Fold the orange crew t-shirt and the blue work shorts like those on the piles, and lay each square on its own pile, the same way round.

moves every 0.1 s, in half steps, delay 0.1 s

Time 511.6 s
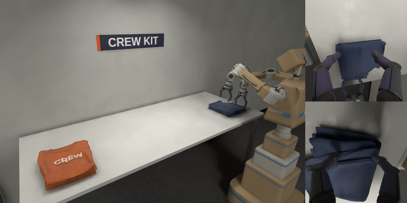C521 R727689706497600498555500416080t500452646i500548646e777604688 L671659674491598515446483582079t500548646i500452647e669579610

R502502496
hold
R502502496
hold
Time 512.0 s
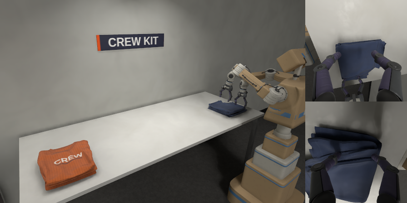C521 R727690705497600498555500416080t500452646i500548647e777605688 L671659674491598515446483582079t500548646i500452647e669579610

hold
R504500498
hold
hold
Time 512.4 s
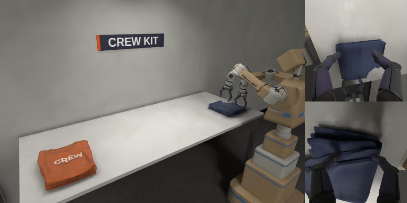C521 R727691705497600498555500416079t500452646i500548647e777605688 L671659674491598515446483582079t500548646i500452647e669579610

R502498496
Ri500499500
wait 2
R502500496
R502502496
hold
R502500498
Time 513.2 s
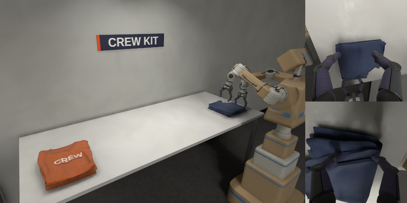C521 R727691705497600498555500416079t500452646i500547647e777605688 L671659674491598515446483582079t500548646i500452647e669579610

R502500498
hold
R502500496
R502502496
Ri500501500
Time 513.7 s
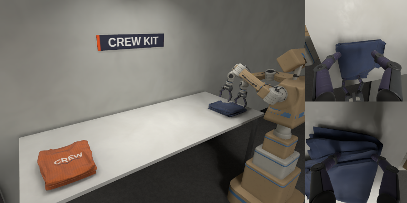C521 R727692705497600498555500416079t500452646i500547647e777606688 L671659674491598515446483582079t500548646i500452647e669579610

hold
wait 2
R502486496
R502468496e496474498
R502446496e500450496
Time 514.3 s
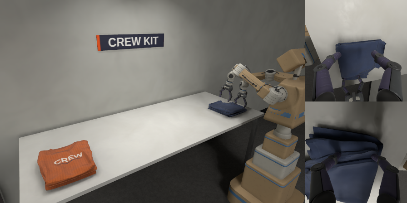C521 R727691705497600498555500416079t500452646i500548647e777605688 L671659674491598515446483582079t500548646i500452647e669579610

R504432496502500500500
R504426498508500503500
R504424502511500505500e516444498
R504426504513500506500e517446496
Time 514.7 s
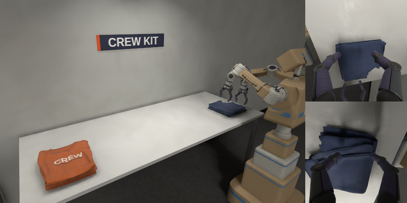C521 R727679706496600501555503416079t500452646i500548647e780595688 L671659674491598515446483582079t500548646i500452647e669579610

R503426508513502506500e513450491
R501434508511502505500e511460491
R501442510510500503500e504464486
R501454508508500503500e502468486
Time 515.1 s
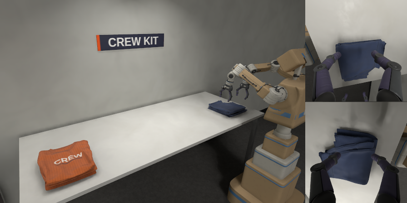C521 R727665708492599510554513417079t500452646i500548647e784584687 L671659674491598515446483582079t500548646i500452647e669579610

R501466506506500503500e499476488
R502480502
R502490500502500500500
hold
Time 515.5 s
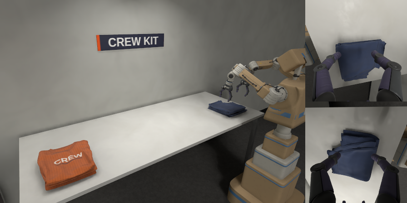C521 R727658710490599514554517417079t500452646i500548647e785578685 L671659674491598515446483582079t500548646i500452647e669579610

hold
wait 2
R500498496
R500498498
hold
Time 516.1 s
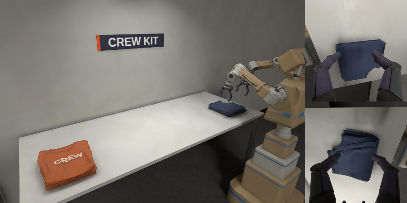C521 R726658710490598515554517418079t500452646i500548647e785578685 L671659674491598515446483582079t500548646i500452647e669579610

hold
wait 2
B500503500
B500507500
B500510500
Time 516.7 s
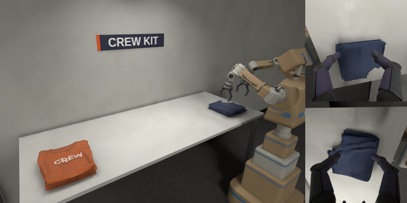C521 R726658710490598514554517418079t500452646i500548647e785578685 L671659674491598515446483582079t500548646i500452647e669579610

B500514500
R500498496 B500518500
B500521500
B500525500
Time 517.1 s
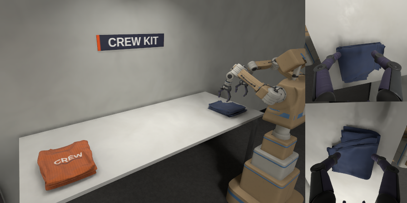C521 R722658707490598514554517418079t500452646i500548647e780578682 L666659671491598515446483582079t500548646i500452647e664579607

B501529500
B501532500
B500535501
B500539501
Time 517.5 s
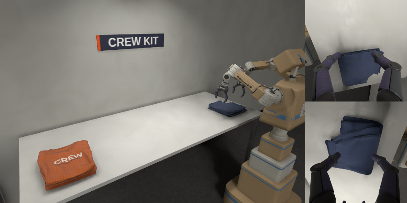C521 R712658701490598515554517418079t500452646i500548647e771578676 L657659665491598515446483582079t500548646i500452647e655579601

B500542500
B501545500
B501549500
B501551500
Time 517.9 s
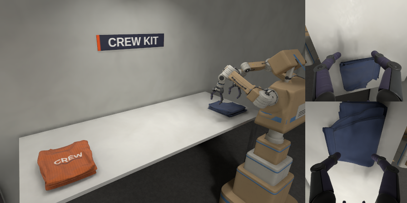C521 R698658692490598514554517418079t500452646i500548647e756578667 L643659655491598515446483582079t500548646i500452647e641579592

B500553500
B500557501
B501559501
B501562500
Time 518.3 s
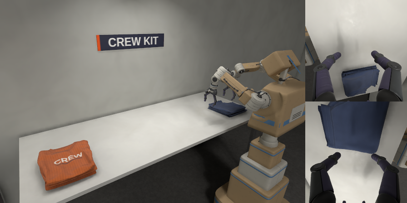C521 R680658680490598514554517418079t500452646i500548647e738578655 L624659644491598515446483582079t500548646i500452647e622579580

B501564500
B501565501
B501568501
B500571500
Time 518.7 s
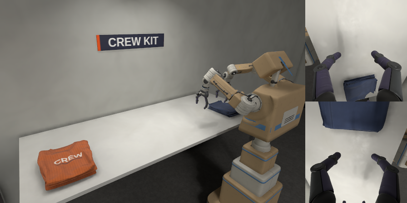C521 R657658666490598515554517418079t500452646i500548647e716578641 L602659630491598515446483582079t500548646i500452647e600579566

B500572500
B501573501
B501575501
B501577500
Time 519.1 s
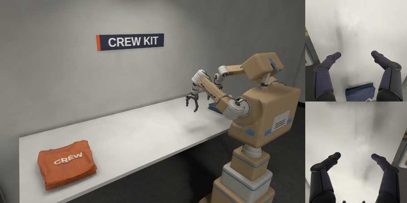C521 R632658650490598515554517418079t500452646i500548647e691578625 L577659613491598515446482582079t500548646i500452647e576579550

B501577500
B501580500
B501580501
B501582501
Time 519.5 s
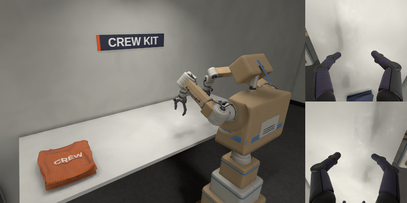C521 R606658633490598514554517418079t500452646i500548647e664578609 L551659597491598515445483582079t500548646i500452647e549579533

B501582501
B500581500
B500582500
B501581501
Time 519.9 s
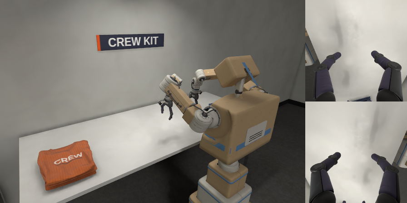C521 R577658615490598514554517418079t500452646i500548647e636578590 L522659578491598515445483582079t500548646i500452647e521579515

B501583501
B501582500
B501580500
B501580501
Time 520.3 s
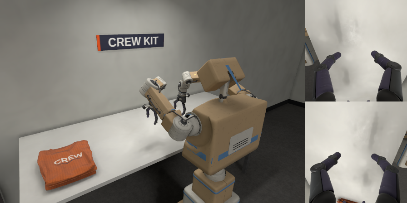C521 R549658597490598514554517418079t500452646i500548647e608578572 L494659560491598515445483582079t500548646i500452647e493579497

B501579501
B501580500
B501576500
B501575501
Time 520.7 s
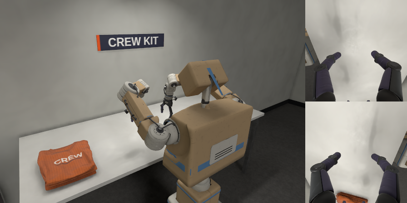C521 R521658579490598514555517418079t500452646i500548647e580578555 L466659542491598515445483582079t500548646i500452647e465579479

B501574501
B500575500
B500571500
B501569501
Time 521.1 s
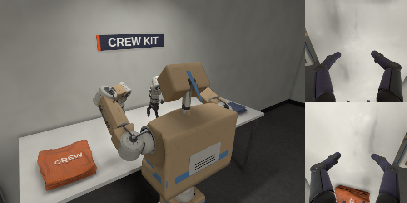C521 R495658562490598514555517418079t500452646i500548647e554578538 L441659525491598515445483582079t500548646i500452647e440579462

B501566501
B501565500
B501563500
B501560500
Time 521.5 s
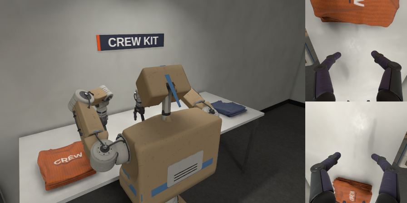C521 R472658547490598514555517418079t500452646i500548647e531578523 L417659510491598515445483582079t500548646i500452647e416579447

B500557500
B500556500
B500553501
B501550501
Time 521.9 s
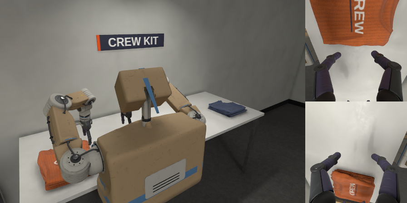C521 R452658534490598514555517418079t500452646i500548647e511578510 L397659497491598515445483582079t500548646i500452647e396579434

B501546500
B501543500
B500541500
B500536500
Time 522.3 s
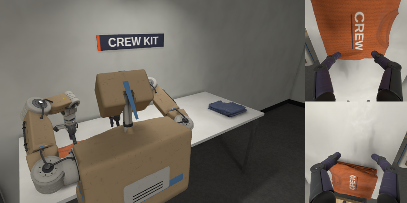C521 R436658523490598514555517418079t500452646i500548647e495578499 L381659486491598515445483582079t500548646i500452647e380579423

B500533500
B500530500
B500527500
B501523500
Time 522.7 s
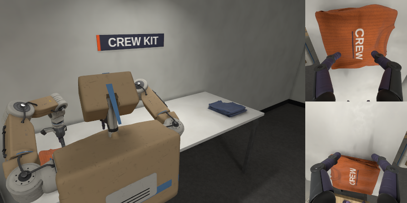C521 R424658515490598514555517418079t500452646i500548647e483578491 L369659478491598515445483582079t500548646i500452647e368579415

B501519501
B500516501
B500513500
B500508500
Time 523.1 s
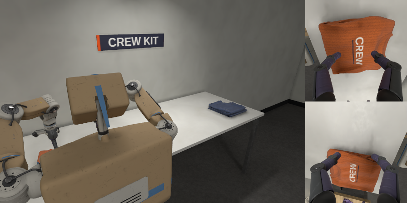C521 R417658511490598514555517418079t500452646i500548647e476578487 L362659474491598515445483581079t500548646i500452647e361579410

B500504500
hold
hold
hold
